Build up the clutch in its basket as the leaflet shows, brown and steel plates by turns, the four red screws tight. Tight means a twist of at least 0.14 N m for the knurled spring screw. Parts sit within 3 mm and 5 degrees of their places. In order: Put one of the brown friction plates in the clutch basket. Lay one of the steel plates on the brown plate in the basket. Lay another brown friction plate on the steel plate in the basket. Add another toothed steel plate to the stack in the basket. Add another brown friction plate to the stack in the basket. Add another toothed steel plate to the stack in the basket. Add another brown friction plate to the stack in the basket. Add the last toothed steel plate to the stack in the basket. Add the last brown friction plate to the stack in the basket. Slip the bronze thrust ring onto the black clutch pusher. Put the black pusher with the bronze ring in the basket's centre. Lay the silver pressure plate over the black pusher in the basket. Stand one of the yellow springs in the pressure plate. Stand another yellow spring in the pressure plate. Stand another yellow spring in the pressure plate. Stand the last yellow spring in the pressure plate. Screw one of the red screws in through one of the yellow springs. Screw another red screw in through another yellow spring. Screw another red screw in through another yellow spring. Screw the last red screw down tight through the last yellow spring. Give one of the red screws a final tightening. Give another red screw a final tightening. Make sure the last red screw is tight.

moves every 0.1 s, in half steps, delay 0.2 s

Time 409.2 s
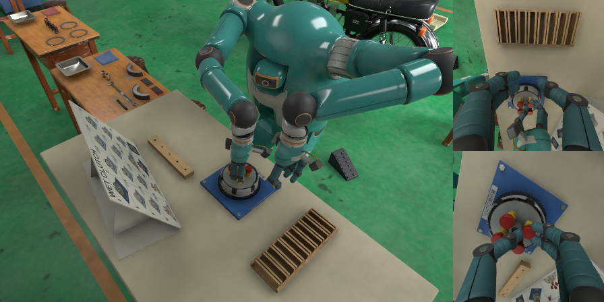C546 R513684405500600500470500405009t500484644i512512646m488509645e488632476 L540659379500600500424500434028t500523645i512478646m488478646e612586392

hold
Rt500514494i500489495m500490496
Rt500499500i500499500m500499500
Rt500498500i500501500m500501500
Rt500498500i500503500m500502500
hold
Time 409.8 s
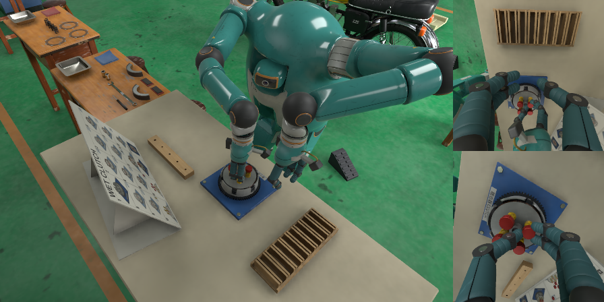C546 R513684405500600500468500405012t500483645i512512646m488510646e488632476 L540659379500600500424500434028t500523645i512478646m488478646e612586392

hold
R500500500500484500500m500501500
R500500500500456500500
R500500500500436500500
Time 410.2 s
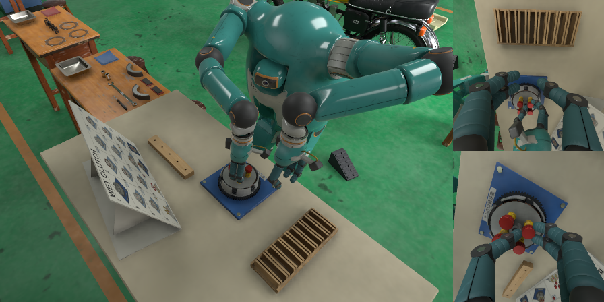C546 R513684405500600500468500405015t500481645i512515646m488512646e489632476 L540659379500600500424500434028t500523645i512478646m488478646e612586392

R500498500500430500500
R500498500500446500500
R500500500500474500500i500499499m500501499
Rt500501499
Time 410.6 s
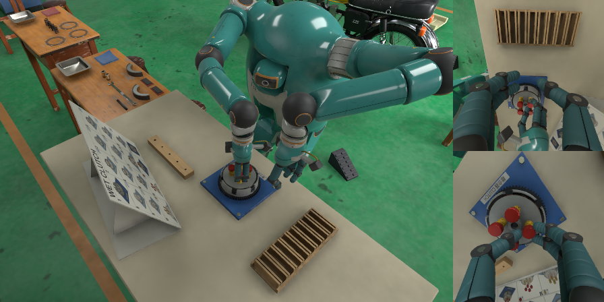C546 R513684405500600500512500401016t500481645i512516646m488513646e488632476 L540659379500600500424500434028t500523645i512478646m488478646e612586392

Rt500502499
Rt500502500i500498500
Rt500502500m500499500
Rt500502500
Rt500497501i500502500m500499501
Rm500498501
Rt500503499i500497499m500499500
Rt500516494i500487496m500491496
Rt500526488i500479492m500483492
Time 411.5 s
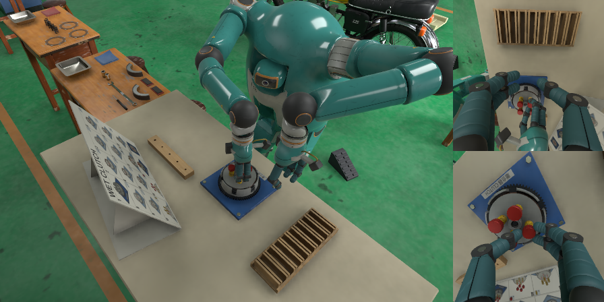C546 R513684405500600499518500402017t500481645i512516646m488513646e488632476 L540659379500600500424500434028t500523645i512478646m488478646e612586392

Rt500524488i500480492m500483492
R502498499500510500500t500518492i500484494m500488495
R502500499500528500500m500489496e502494499
R503500500500542500500
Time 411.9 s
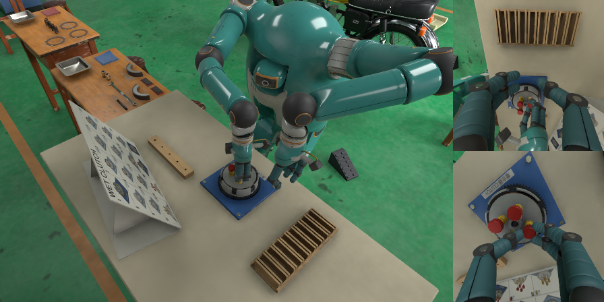C546 R512684405500600500518500402009t500485644i512514646m488510645e488632476 L540659379500600500424500434028t500523645i512478646m488478646e612586392

R503500500500546500500t500521490i500482492m500487494
R502500499500548500500t500523488i500480491m500484493
R502500499500548500500t500526486i500479490m500481491
R500500500500538500500i500480491
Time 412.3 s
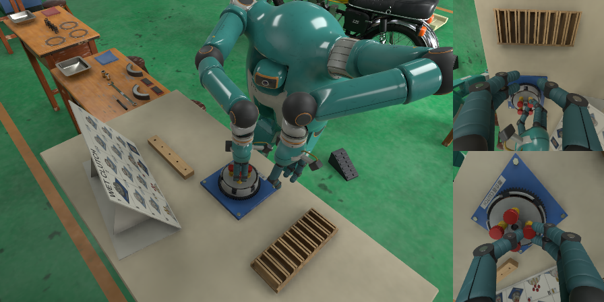C546 R513684405500600500493500400010t500485644i512512646m488511645e488631476 L540659379500600500424500434028t500523645i512478646m488478646e612586392

R500500500500520500500i500481491
Ri500482491m500480490
R497500500
hold
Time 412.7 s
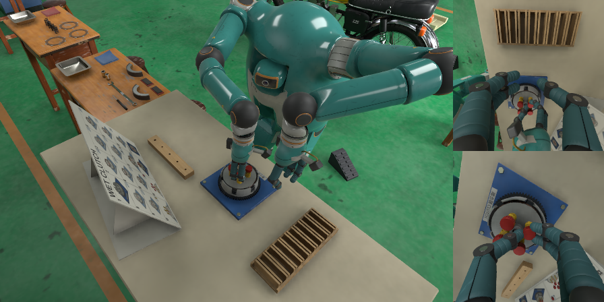C546 R513684405500600500468500405009t500485644i512510645m488512645e489632476 L540659379500600500424500434028t500523645i512478646m488478646e612586392

Rt500514494i500491496m500489496
Rt500499500i500499500m500499500
Rt500499500i500501500m500501500
Rt500498500i500502500m500502500
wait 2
R498500501500484500500
